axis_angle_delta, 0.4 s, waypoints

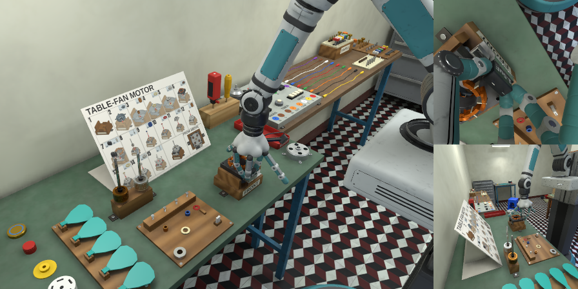R 464 133 97, -1 2 -100, 2 100 1, 26, tips 0 -40 146, 113 -37 129, 8 10 149, -6 9 149, -113 -36 129. Base. Camera 4 819 761, 54 -62 -57, -74 -68 4

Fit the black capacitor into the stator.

position: -0.1 -0.1 -0.1; rotation: -0.14 0.11 -0.98 0.1; gripper: 3.3; thumb: 0.0 -0.5 0.0; index: 0.0 0.1 0.1; middle: 0.1 0.2 0.0; ring: -0.3 0.1 0.0; little: 0.0 -0.1 0.0
base: 0.0 0.0 0.0
